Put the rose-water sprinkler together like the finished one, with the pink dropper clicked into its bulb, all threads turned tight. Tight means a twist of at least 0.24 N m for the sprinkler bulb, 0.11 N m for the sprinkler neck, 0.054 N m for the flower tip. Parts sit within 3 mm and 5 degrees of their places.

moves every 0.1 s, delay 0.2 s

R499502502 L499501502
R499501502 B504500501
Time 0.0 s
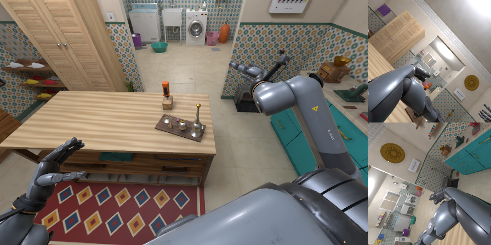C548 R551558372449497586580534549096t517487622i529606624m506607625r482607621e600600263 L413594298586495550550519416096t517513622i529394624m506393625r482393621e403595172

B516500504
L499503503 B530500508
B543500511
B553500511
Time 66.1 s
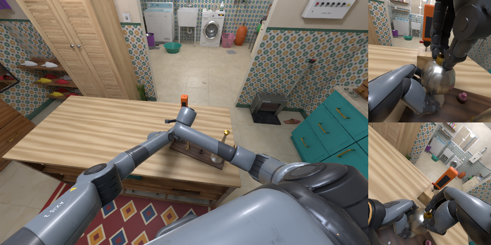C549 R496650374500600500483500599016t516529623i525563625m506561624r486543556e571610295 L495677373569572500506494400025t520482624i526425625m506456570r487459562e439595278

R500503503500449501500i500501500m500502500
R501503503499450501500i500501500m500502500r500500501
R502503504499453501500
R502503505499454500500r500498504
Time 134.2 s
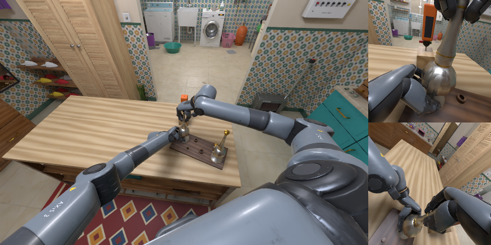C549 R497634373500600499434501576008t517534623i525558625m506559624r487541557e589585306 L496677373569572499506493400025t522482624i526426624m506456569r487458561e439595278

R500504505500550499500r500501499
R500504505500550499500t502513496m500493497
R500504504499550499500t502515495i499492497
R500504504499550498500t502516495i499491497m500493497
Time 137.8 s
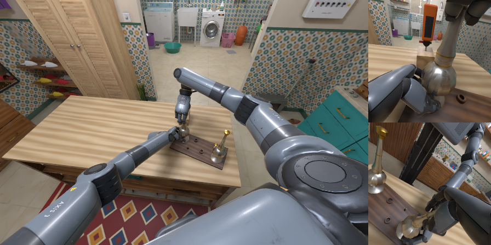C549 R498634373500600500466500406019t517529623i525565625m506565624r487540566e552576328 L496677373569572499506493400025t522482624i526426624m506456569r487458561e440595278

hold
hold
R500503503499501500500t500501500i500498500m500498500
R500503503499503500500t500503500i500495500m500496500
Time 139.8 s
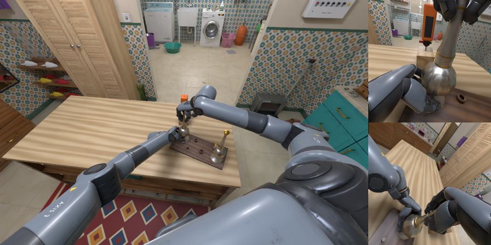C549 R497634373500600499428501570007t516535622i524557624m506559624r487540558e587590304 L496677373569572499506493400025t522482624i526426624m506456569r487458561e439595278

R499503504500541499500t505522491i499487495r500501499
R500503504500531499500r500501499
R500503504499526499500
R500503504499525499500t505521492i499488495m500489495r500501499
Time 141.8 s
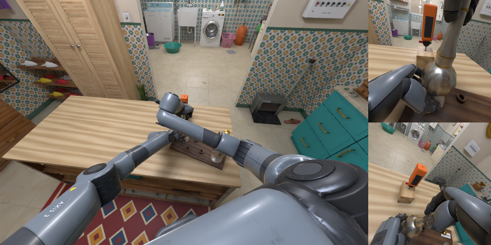C549 R496634374500600500567500574003t521537622i524554623m506560624r486543556e552608305 L496677373569572499506493400025t521482624i526426624m506456569r487458561e440595278

R501504502500505500500t499520492i499491497m500483492
Rt497517493m500483492
Ri499492497
hold
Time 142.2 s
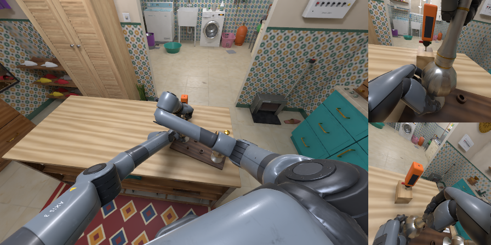C549 R496634374500600501572500569000t523539622i524552623m506559624r486543556e550608305 L496677373569572499506493400025t521483624i526427624m506456569r487458561e439595278

R500503503t496515494i500494498m500487494
Rt495515494
R501503502500500500500m500485493
Rt495516494i500495498
Rt496514495i499494497m500486493
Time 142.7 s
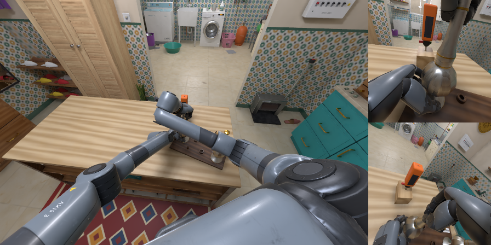C549 R496634374500600501572500569000t522539622i524552623m506559624r486543556e550608305 L496677373569572499506493400025t521483624i526427624m506456569r487458561e440595278

R501504501499497500500t498506498i500497499m500494497
R501504500498493500500t500500499i500501500m500501500
R501504500498478500500t500499500
R501504501499461501500t499498500i500502500m500502500
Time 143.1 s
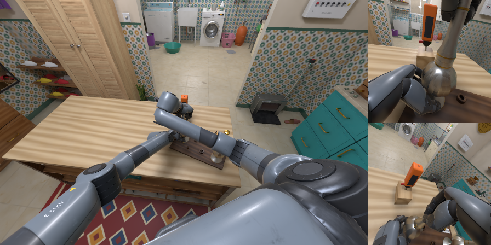C549 R496634374500600501571499571000t523538622i524552623m506559624r486543556e551608305 L496677373569572499506493400025t521483624i526427624m506456569r487458561e440595278

R502504501500452501500t498497500i500502500m500502500e552490494 L498514498
R503504501500449501500t498496500i500503500m500504500e553484495
R502504501500448501500t495493501i501509500m500504500r500498504e549480495
R501503502500448501500t493492501i501510500m500502500r500497506
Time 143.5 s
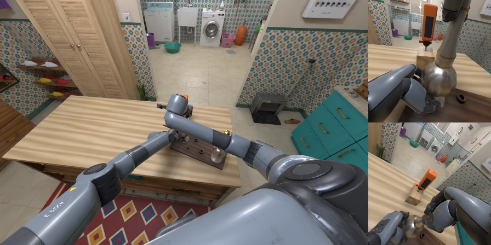C549 R496634373500600500520500598007t524536622i524556624m506562624r486543556e570604303 L496677373569572500506493400025t522482624i526426624m506456569r487458561e439595278

R501502502500448501500t493493501i501510500m500501500r500498507
R501502502500448501500t497498500i500504500r500499506
R501502503500449501500t500501500i500500501r500500505 L498515498
R500502504500451502500i500498501
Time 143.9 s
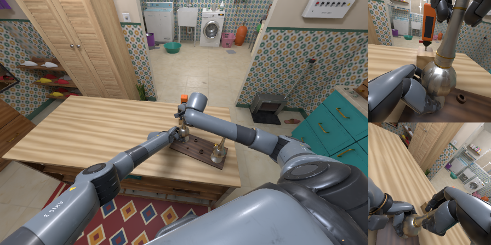C549 R497634372501600499445501584022t516527623i525567624m506565624r487540563e585593303 L495677373569572499506493400025t522482624i526427624m506456569r487458561e439595278

R499501504500464502500
R499501504500484502500
Ri500499500
hold
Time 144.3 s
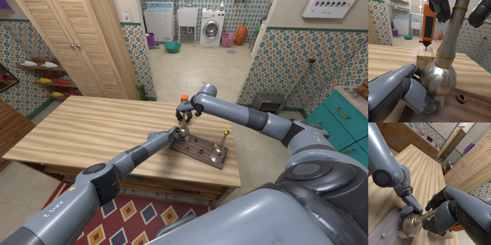C549 R497634373501600500408501538020t517529623i525566625m506565624r487540567e587584308 L496677373569572499506493400025t522482624i526427624m506456569r487458561e439595278

Rt500499500i500499500
Rt500504500i499494500m500495500
R500503503499502500500
R500504503499503500500i499494499m500495500
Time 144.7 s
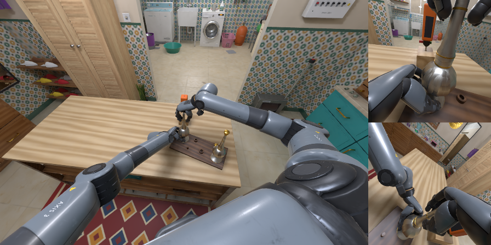C549 R497634373500600500407500537018t517529623i525564625m506564624r487540567e587584308 L496677373569572500506493400025t522482624i526426624m506456569r487458561e439595278

R500504503500503500500t500504500i500496499m500495500
R500504503500508500500t500499500i500498500m500499500
R500504503499515500500t501513496i499493498m500495497r500500498
R500504503499525499500t503524490i499487495m500490494r500500497
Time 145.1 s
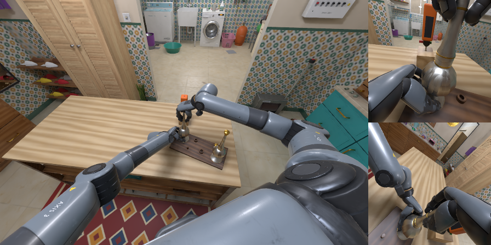C549 R497634373500600500411500545011t517532624i525559625m506559625r487540567e588585307 L496677373569572500506493400025t522482624i526426624m506456569r487458561e439595278

R500504504499535499500t504531486i499484493m500486492
R500504504500541500500i499484493r500500497
R500504504500543500500t507529487m500484493r500500497
R500504505500539499500m500484492
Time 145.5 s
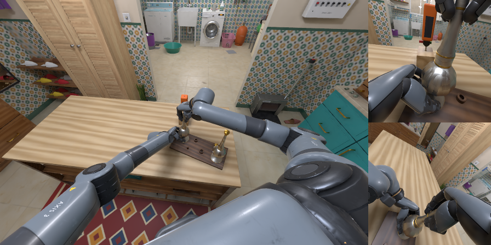C549 R497634372500600499442500581006t513535622i524556624m506559624r487540563e586592303 L496677373569572499506493400025t522482624i526426625m506456569r487458561e439595278

R501504505499531499500t511527488i499488495r500500497 L497515499
R501503505499522499500t513525489i499490496m500485492
R501504504500515499500t513523491i499493497m500485493r500501497
R501504504500510499500t513522492
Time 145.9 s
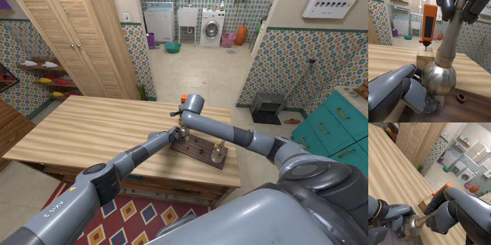C549 R496634373500600500486500599005t511535622i524553623m506560624r487540560e578600303 L496677373569572499506493400024t522482624i526426625m506456569r487458561e439595278

R502504504499508500500t511521492i500494498m500486493r500501498
R502504504499508500500t506520492i500495498r500501498
R501504503499508500500t499516494i500495499m500485494
R501504503499513500500m500485493r500501499
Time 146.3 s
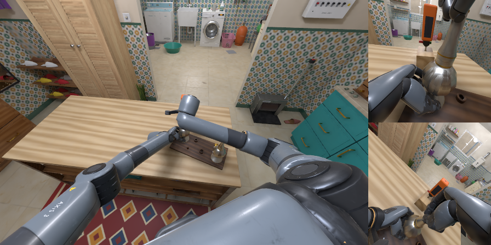C549 R496634373500600500500500600000t522539622i524552623m506560624r487542557e574602303 L496677373569572499506493400025t521482624i526426625m506456569r487458561e439595278

R501504504499519499500
R501504503499519499500t499516494m500486494r500501500
R501505503499514500500t499514495i500495498m500488495
R501505503499509500500t498512496i500496498
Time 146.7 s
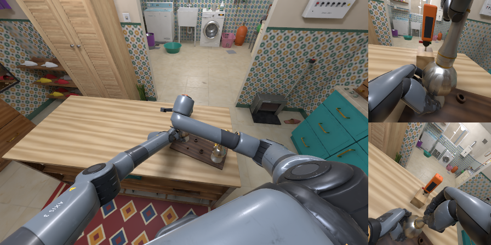C549 R496634373500600501524500597001t520538622i524550623m506560625r486543556e568605304 L496677373569572499506494400025t521482624i526426624m506456569r487458561e439595278

R502505502499508499500i500497499m500490496
R502505502499508499500t498511496
R501505502498508500500i500498499m500491496
R501505502498512500500t499510496e489500503
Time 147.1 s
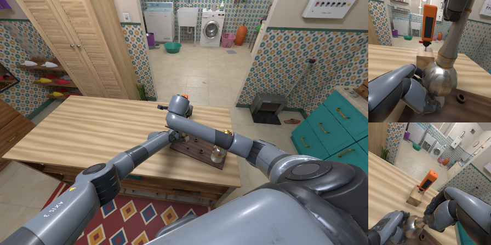C549 R496634373500600501537499593001t520538623i524551623m506560625r486543556e563606304 L496677373569572500506494400025t521482624i526426624m506456569r487458561e439595278

R502505503499519500500t499509497i500498499e482501504
R501505503499523500500m500490496e476502504
R501505503498524499500t499511496
R501505502499518499500
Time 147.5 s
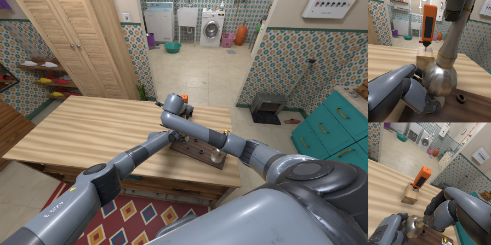C549 R496634374499600501560500580002t520537623i524551623m506561625r486543556e556607305 L496677373569572500506494400025t521482624i526427624m506456569r487458561e439595278

R501505502499508500500
hold
hold
R501503503500500500500
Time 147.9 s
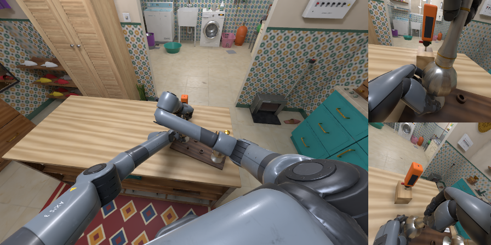C549 R496634374499600501573500568002t519537623i524550623m506561625r486543556e551607306 L496677373569572499506494400025t521483624i526427624m506456569r487458561e440595278

hold
hold
Rt501512496m500488496
hold
R501504502498498500500t501507498i500499500m500493498
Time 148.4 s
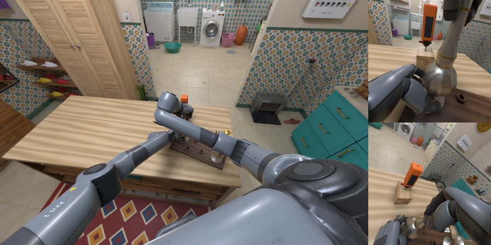C549 R496634374499600502573499568002t519537623i524550623m506561626r486543556e551607306 L496677373569572499506493400025t521482624i526427624m506456569r487458561e440595278

R501505501498494500500t500501500i500499500m500500499
R501506501498483500500t500499500i500501500m500501500
R502506501499465500500t499499500i500502500m500502500
R503505502499453500500t499498500i500503500m500502500e550491495
R503505501499449501500t499497500i500503500m500503500e553485495
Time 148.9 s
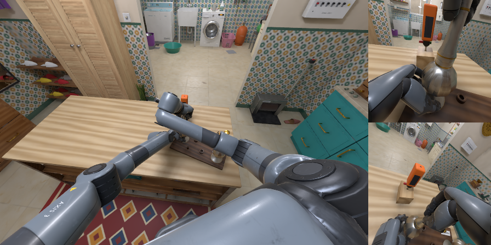C549 R496634374500600501559500581005t520536623i524551623m506562626r486543556e559607305 L496677373569572499506493400025t522483624i526427624m506456569r487458561e440595278

R502505501499448501500t498494499i501510500m500503499r500499503e550481494
R502505502499448501500t497494500i501512501r500499505e545477495
R502504502500448501500t497494500i501512501m500500499r500499505e538472499
R500502502500448501500t499499501i501507501r500499505
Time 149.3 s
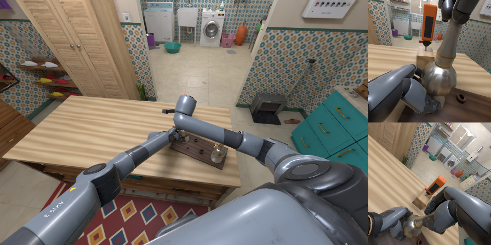C549 R496635373501600500487501599015t519530623i525559623m506565625r487542558e579599303 L496677373569572499506493400025t522482624i526426624m506456569r487458561e439595278

R500502503500449502500i500501501r500499505
R500502504500450502500t500502500i500498500r500499504
R499501504500458502500i500497500r500499503
R499500504500477502500
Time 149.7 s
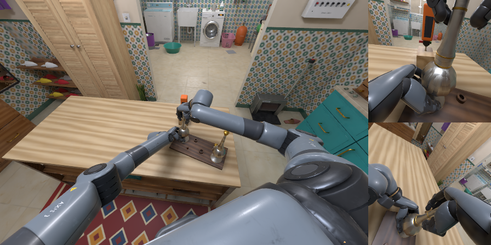C549 R497635373502600500422501563022t517528624i525567625m506565625r487541565e588586306 L495677373569572499506493400025t522482624i526426624m506456569r487458561e439595278

hold
R500502503499499501500
hold
hold
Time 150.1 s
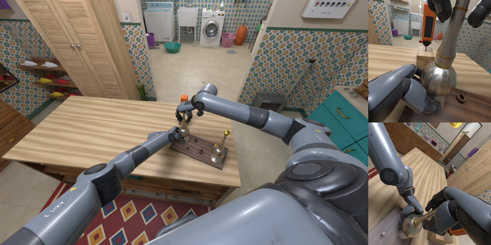C549 R497635372501600500407500538020t517529623i525565625m506565625r487540567e588583308 L496677373569572499506493400025t522482624i526426624m506456569r487458561e440595278

R499504504500501500500t500504500i500496500m500495500
R499504504500502500500i500495500
R499504503499503500500t500504500m500494500
R499503503499505500500t500504500i500495500m500495500
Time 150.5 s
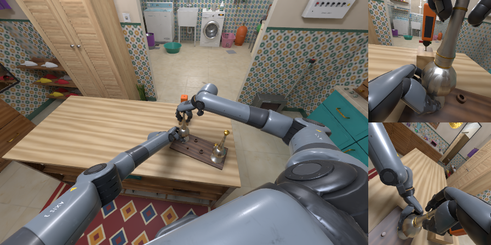C549 R497635373500600500408500538016t517530623i525563625m506563625r487540567e588583308 L496677373569572499506493400025t522482624i526426624m506456569r487458561e440595278

R500503504500511500500t500501500i500499500m500499500
R500504503500518500500t502514495i499493497m500494496r500500499
R500504503499529500500t504527488i499487494m500489493r500500497
R499504504499538500500t504527488m500488493
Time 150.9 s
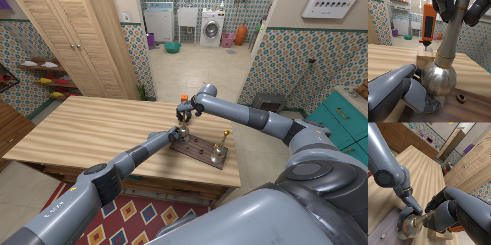C549 R497635373500600500414500550011t516532624i525560625m506559625r487540567e588585307 L496677373569572499506493400025t522482624i526426624m506456569r487458561e440595278

R499503504500543499500t505529487i499486494m500486493r500500497
R499503504500543499500t507530486i499485494m500485492r500500497
R499503505500536500500t510530486m500484492r500500497
R500503505499528500500t512529487i499488495r500500497
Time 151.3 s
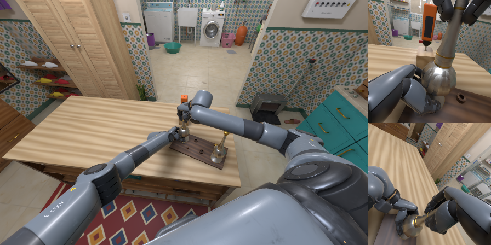C549 R496635373500600500462500592006t511536622i524557623m506559624r487540563e583596303 L496677373569572499506493400025t522482624i526426624m506456569r487458561e440595278

R501503504499526499500t514527488i499491496m500485492r500500497
R501503504499524499500t515526489i499492497m500486493
R500503503500500500500t516525490i499494498r500501498
Rt515525490r500501498
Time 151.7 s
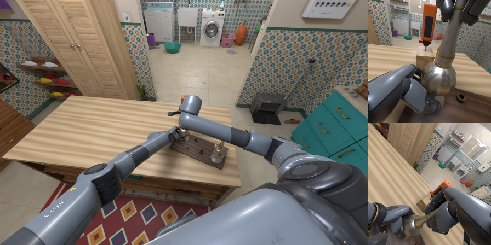C549 R496635373499600500497500600005t508536622i524555623m506559624r487540559e574602303 L496677373569572499506493400024t521482624i526426625m506456569r487458561e440595278

hold
Rt510525490r500501499
Rt503524490i499491497m500482492
Rt499518492m500483492r500501499
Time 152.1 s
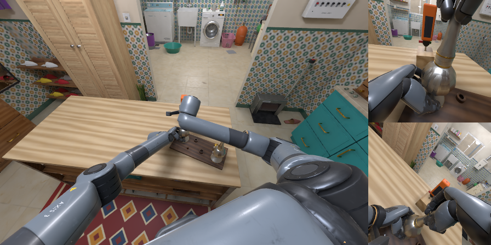C549 R496635373499600500493499600003t522538622i524555623m506560624r487541557e576601303 L496677373569572499506493400024t521481624i526426625m506456569r487458561e439595278

R503504503499497500500t498508497i500496499m500492497
R504504503499493500500t499500500i500501500m500501500r500499500
R504504503499480499500t500499500i500502500m500502500
R503504503499463499500t500498500i500502500m500502500
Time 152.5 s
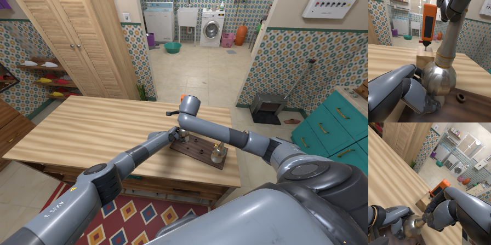C549 R496634373499600500490500600000t524540622i524554623m506559624r486542556e578600303 L496677373569572499506493400024t521482624i526426625m506456569r487458561e440595278

R504504503499466500500t499497500i500502500m500502500
R503504503499484501500t498496500i500503499m500503499
Rt498496500i500503499m500503500
Rm500502500
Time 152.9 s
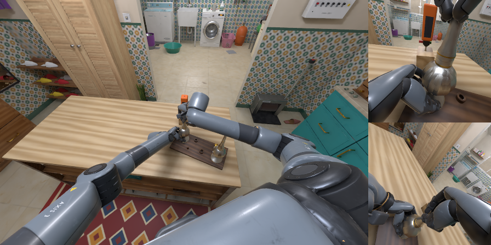C549 R497634373501600500451501587006t525538622i525559624m506562625r487541557e584594303 L496677373569572499506493400025t522482624i526426625m506456569r487458561e440595278

R501503504500499500500
R501503503500497500500t496492501i501506501m500504500r500499504
R501503503500495500500t495492501i501508501r500499505
R501504503499491500500t495493501i501509501r500499506
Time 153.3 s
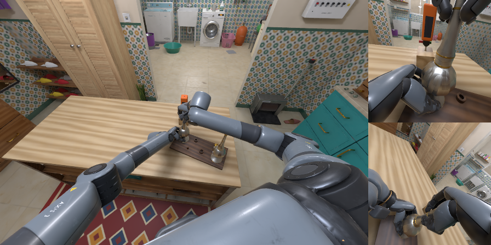C549 R497635373501600500450501586013t524534622i525562623m506565624r487541557e585594303 L496677373569572499506493400025t522482624i526426625m506456569r487458561e440595278

R500504503499485501500t496496501i500503501r500500506
R499503503500484501500e507486505
R500503504500489500500i500498500
R500503504499495500500r500500502
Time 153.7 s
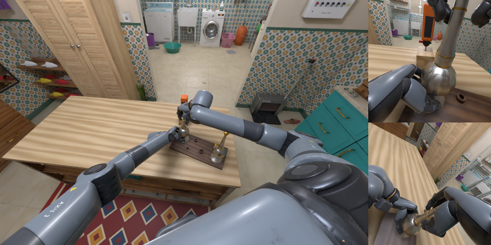C549 R497635372500600500436500577027t518526623i526570625m506568624r487540564e587590304 L496677373569572499506493400025t522482624i526426624m506456569r487458561e440595278

R500503503499498500500r500500501
hold
hold
R499504504t500503500i500497500m500497500
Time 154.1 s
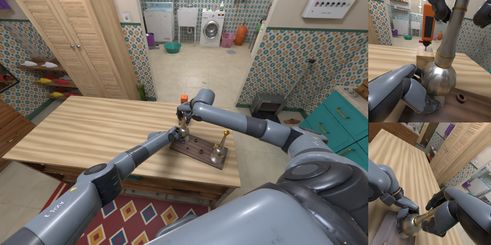C549 R497635372501600500430501571027t517525624i525568625m506568624r487540567e588589305 L496677373569572499506493400025t522482624i526426624m506456569r487458561e440595278

R498504504t500505500i500496500m500495500
R498503504500501500500i500496500
Rt500504500i500495500m500495500
Rt500504500i500495500m500495500
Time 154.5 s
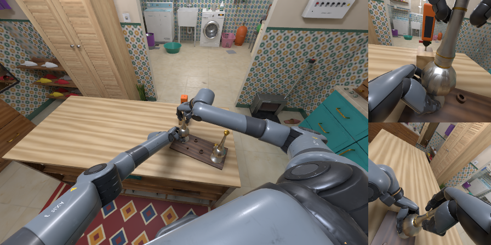C549 R497635373501600500430501572019t517529624i525565625m506564625r487540567e587589305 L496677373569572499506493400025t522482624i526426624m506456569r487458561e440595278

R500504503499501500500t500504500i500495500m500495500
R500504503499503500500t500504500i500495500m500495500
R500504503500505500500t500502500i500499500m500495500
R500504503500507500500t500507498i500496499m500497499
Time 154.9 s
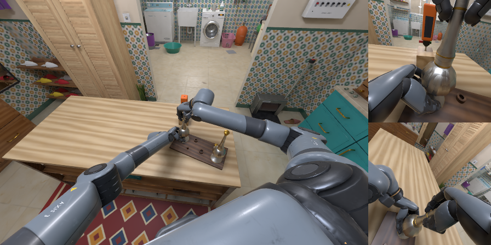C549 R497635373501600500432501573011t517533624i525560625m506559625r487540567e587589305 L496677373569572499506493400025t522482624i526426624m506456569r487458561e440595278

R500504504499508500500t502522492i499489496m500491495r500500498
R500504504499508500500t505534483i499483492m500484490r500500497
R500503503500508500500t504528487i499485493m500487492
R500503503500508500500t504525490i499487495m500488494r500500497
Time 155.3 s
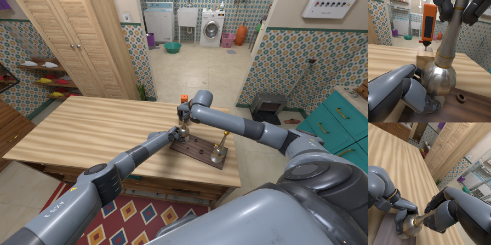C549 R497635373500600499441501581007t516535623i525559624m506558624r487540565e586591304 L496677373569572499506493400025t522482624i526426624m506456569r487458561e440595278

R499503504499507500500r500500497
R499503504499507500500t505524490
R500503504500508500500t506528487i499486494m500486492r500500497
R500503504500506499500t507532484i499484493m500484491
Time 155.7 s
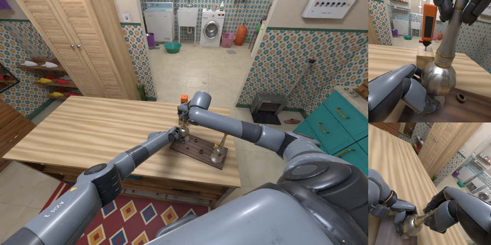C549 R497635373500600499450500587007t515535623i525558624m506558624r487540561e585594303 L496677373569572499506493400025t522482624i526426625m506456569r487458561e440595278

R500503504499504499500t508535482i499482492m500482490r500501497
R500503504499503500500t509534482
R500503504500502500500r500501498
R500503504499503500500r500501499
